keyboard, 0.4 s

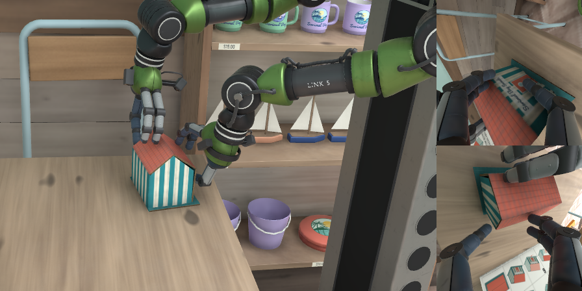R -109 524 1130, 3 87 -49, 41 -45 -79, 60, tips 0 -39 145, 12 39 147, -12 37 146. L -15 568 1125, -50 63 60, 24 76 -60, 50, tips 0 31 144, 12 -31 146, -12 -42 146. Base. Camera 1384, 3 43 90, 100 -8 0

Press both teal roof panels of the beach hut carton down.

R> a4 r2 s1 e1 x2 index 0 -1 0 L> d8 r51 w9 e1 z9 thumb 0 8 1 index 0 -7 1 middle 0 -2 0
